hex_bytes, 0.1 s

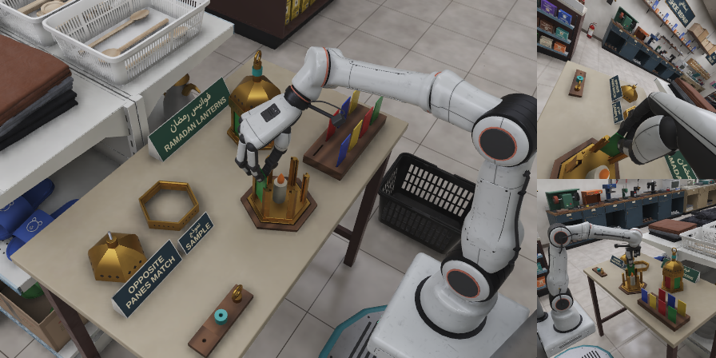R 27 902 815, -5 100 -3, -90 -6 -42, 0, tips 21 56 176, 33 76 178, 9 76 177, -14 61 79, -31 59 72. Base. Camera 1059, 4 75 66, 100 -5 0

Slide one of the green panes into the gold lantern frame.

8077F4848800800800FFF7F37CD81A80081980D80A81C814800800800800800800800800800
